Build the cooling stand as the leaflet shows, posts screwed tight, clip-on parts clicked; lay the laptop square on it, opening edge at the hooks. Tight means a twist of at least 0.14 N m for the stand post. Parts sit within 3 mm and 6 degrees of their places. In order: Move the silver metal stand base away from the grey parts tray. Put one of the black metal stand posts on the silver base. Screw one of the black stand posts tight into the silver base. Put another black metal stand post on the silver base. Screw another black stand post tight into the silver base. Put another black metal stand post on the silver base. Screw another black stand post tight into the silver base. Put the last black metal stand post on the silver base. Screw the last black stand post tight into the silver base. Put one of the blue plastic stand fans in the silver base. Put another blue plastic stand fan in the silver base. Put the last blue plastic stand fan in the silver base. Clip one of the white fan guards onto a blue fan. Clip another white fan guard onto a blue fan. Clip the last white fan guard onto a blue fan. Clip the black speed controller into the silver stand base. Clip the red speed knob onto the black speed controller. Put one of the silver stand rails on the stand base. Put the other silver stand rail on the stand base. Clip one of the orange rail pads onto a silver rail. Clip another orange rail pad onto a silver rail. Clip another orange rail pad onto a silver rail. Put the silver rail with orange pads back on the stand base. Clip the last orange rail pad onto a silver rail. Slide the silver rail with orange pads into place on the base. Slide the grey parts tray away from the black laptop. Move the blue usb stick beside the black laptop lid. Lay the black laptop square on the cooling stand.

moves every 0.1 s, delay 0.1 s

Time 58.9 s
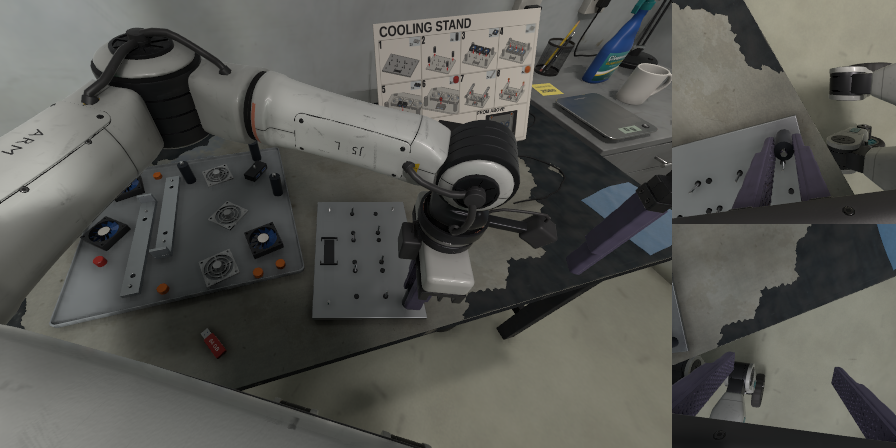C551 R590579290500600500597500475128e617489223 L529609297500600500489500401032e456534316 E515552

L501500500500500500500
hold
L500500500500487500500
L500500500500465500500
L500500500500451500500e500497500
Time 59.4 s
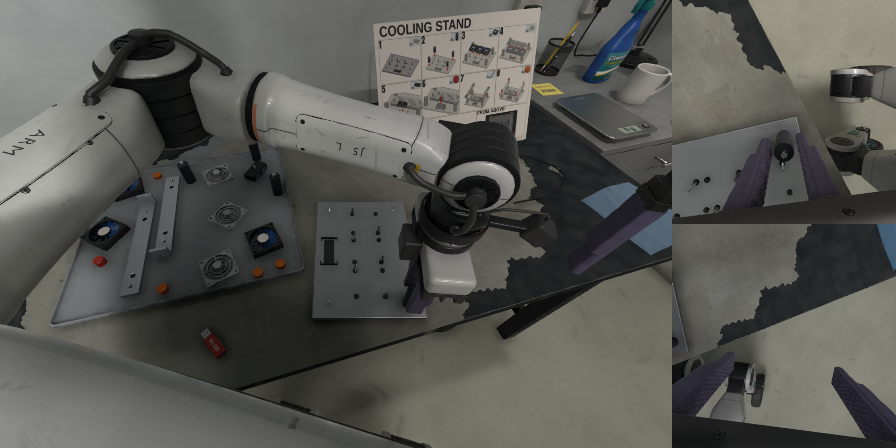C551 R590579290500600500597500475128e617489223 L529609297500600500505500400033e457534316 E515552

L500500500500446500500
L500500500500446500500
L500500500500446500500
L500500500500446500500
L500500500500446500500
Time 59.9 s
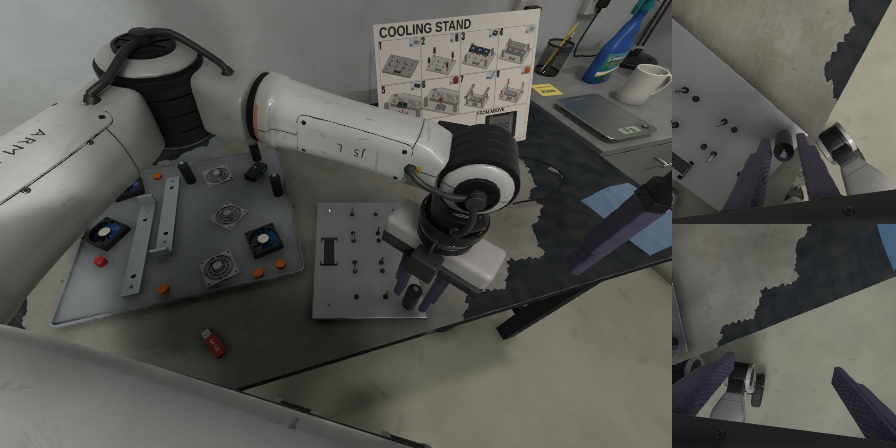C551 R590579290500600500597500475128e617489223 L529609297500600501588500453033e457534315 E515552

L500500500500446500500
L500500500500446500500
L500500500500446500500e500498500
L500500500500446500500
L500500500500446500500
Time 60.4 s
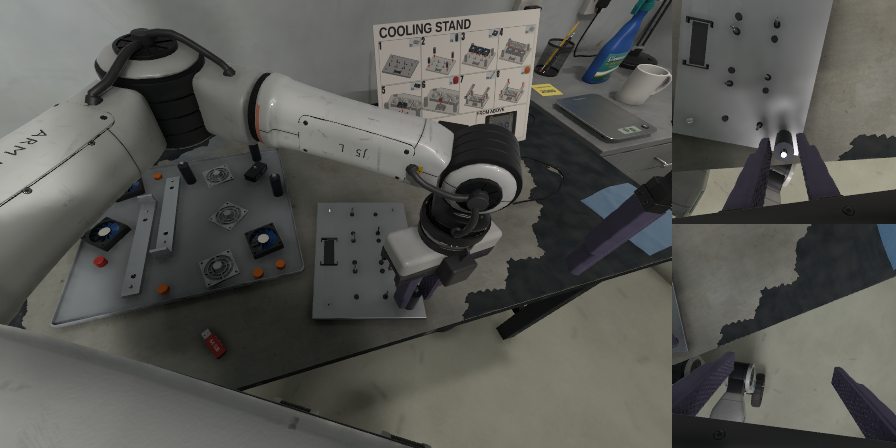C551 R590579290500600500597500475128e617489223 L529609297499600500585501553033e457534315 E515552

L500500500500445499500
L500500500500445499500
L500500500500446500500e499495500
L500500500500446500500
L501499501500446500500
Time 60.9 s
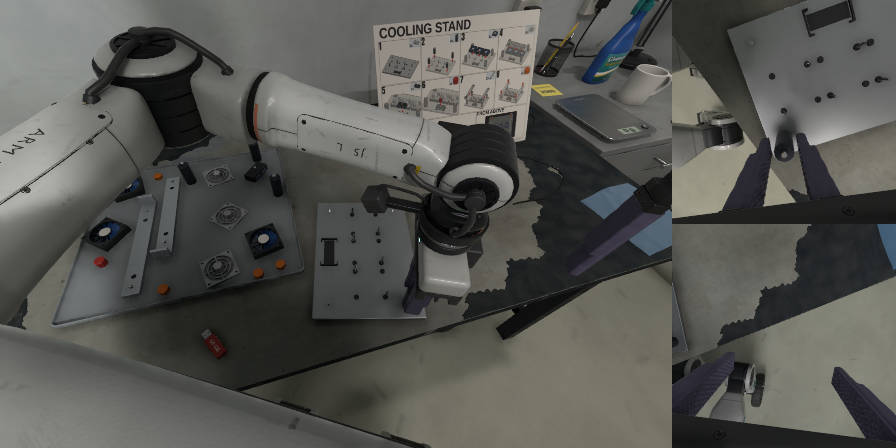C551 R590579290500600500597500475128e617489223 L529609297500600500496500600033e457532315 E515552

L500500500500446500500
L500500500500446500500
L500500500500459500500
L500500500500481500500
hold
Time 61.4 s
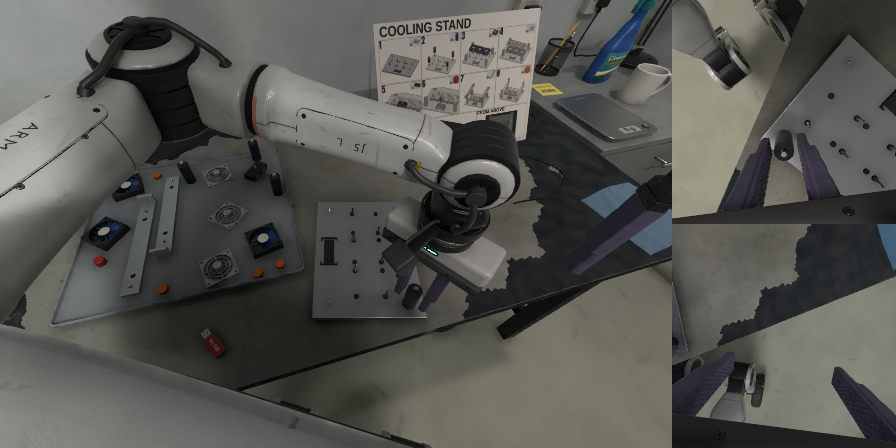C551 R590579290500600500597500475128e617489223 L529609297500600500420500560033e457532315 E515552

hold
L500500500500500500466
hold
hold
hold
hold
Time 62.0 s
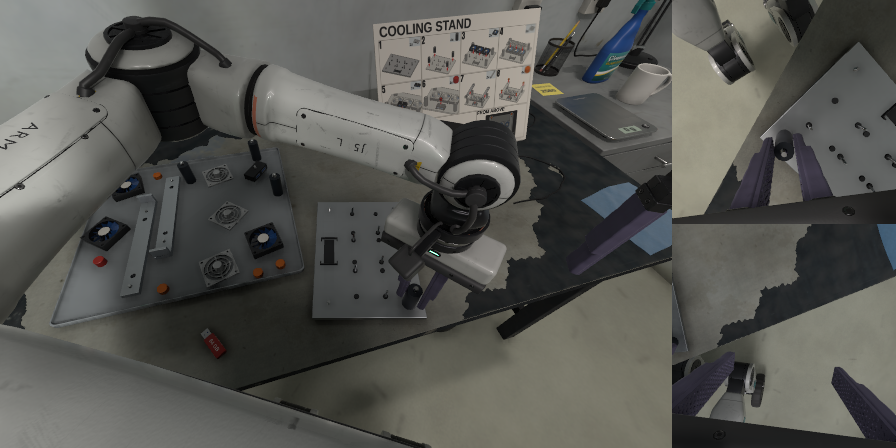C551 R590579290500600500597500475128e617489223 L529609297500600500419500559023e457532315 E515552

hold
L500500500500504500500
L500500500500523500500
L500500500500542500500
L500500500500550500500
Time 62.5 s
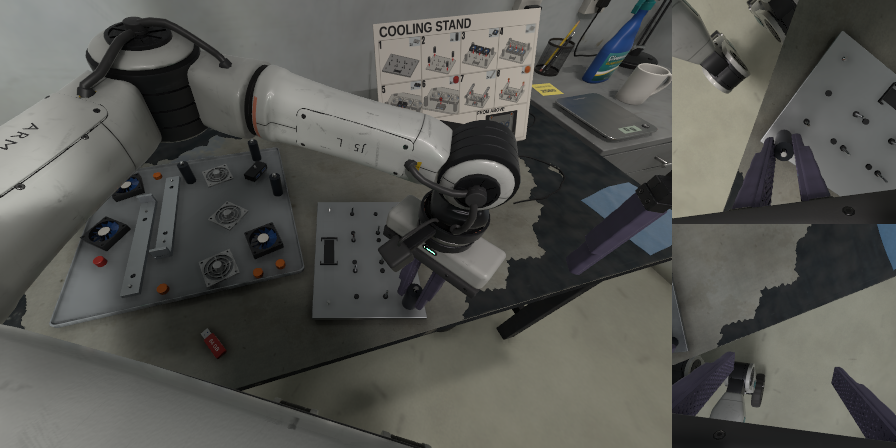C551 R590579290500600500597500475128e617489223 L529609297500600500443500582022e457532315 E515552

L500500500500552500500
L500500500500552500500
L500500500500552500500
L500500500500552500500
L500500500500552500500
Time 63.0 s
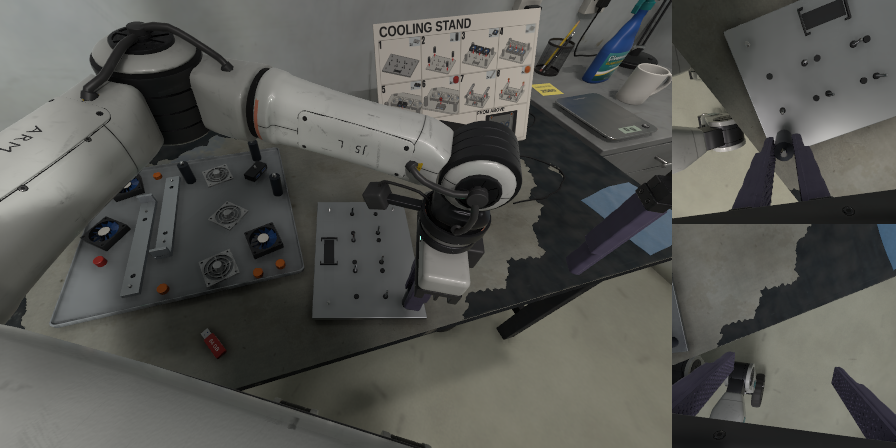C551 R590579290500600500597500475128e617489223 L529609297500600500539500592022e457533315 E515552

L500500500500552500500
L500500500500553500500
L500500501500553500500
L500500501500552500500
L500500501500552500500
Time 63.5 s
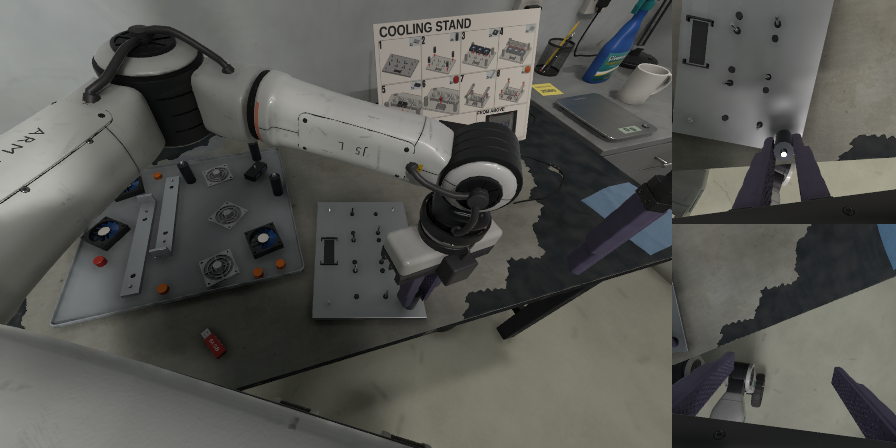C551 R590579290500600500597500475128e617489223 L529609297500600500599500515022e457534315 E515552

L500500501500552500500
L500500501500552500500
L500500501500552500500
L500500501500552500500
L500500501500552500500
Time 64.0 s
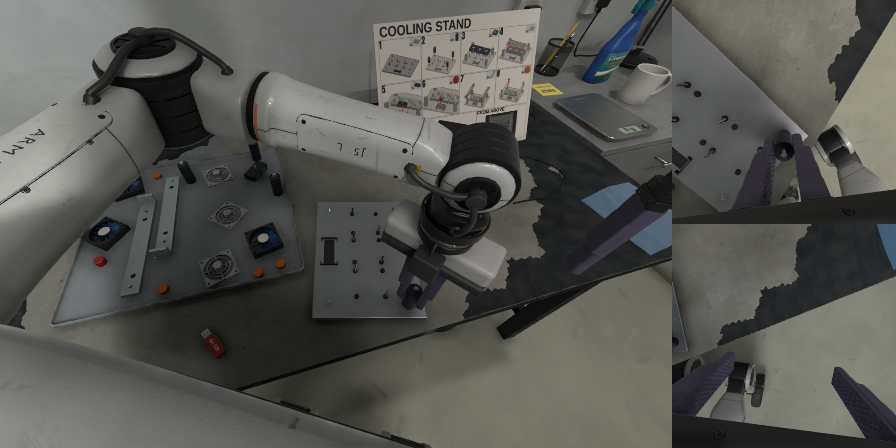C551 R590579290500600500597500475128e617489223 L529609297500600500567500425023e457534316 E515552

L500501500500553500500
L499501500500551500500
L499501500500532500500
hold
L499500500500503501500
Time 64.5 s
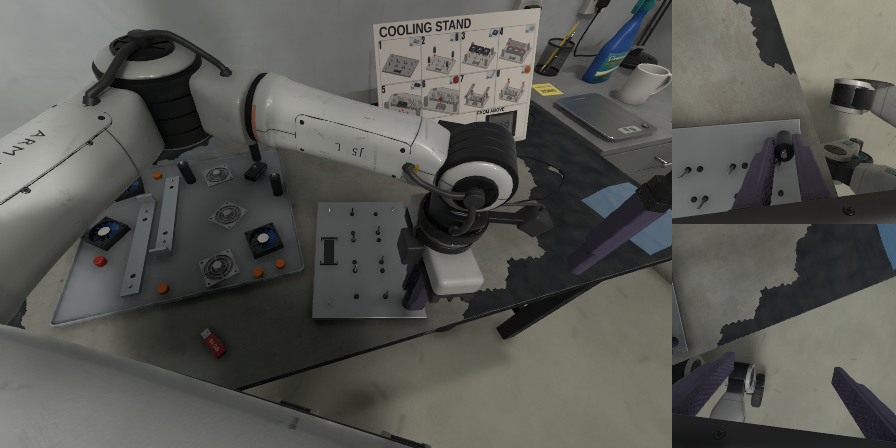C551 R590579290500600500597500475128e617489223 L529609297501600500506500400022e456535316 E515552

hold
hold
L499500500500501500515
hold
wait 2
L500500500
